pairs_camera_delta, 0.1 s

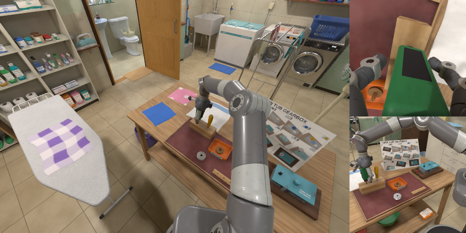R 183 3 1036, 0 70 71, 49 -62 61, 69, tips 0 -48 176, 30 125 157, 0 45 178, -30 125 157. Base. Camera 1679, 0 -70 -72

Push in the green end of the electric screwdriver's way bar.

position x=+0 y=+0 z=+0 rotation rx=+0.1 ry=+0.0 rz=+0.1 grip=+1 thumb thumb_x=+0 thumb_y=+0 thumb_z=+0 index index_x=+0 index_y=+0 index_z=+0 middle middle_x=+0 middle_y=+0 middle_z=+0 ring ring_x=+0 ring_y=+0 ring_z=+0 | base forward=+0 left=+0 turn_left=+0.0
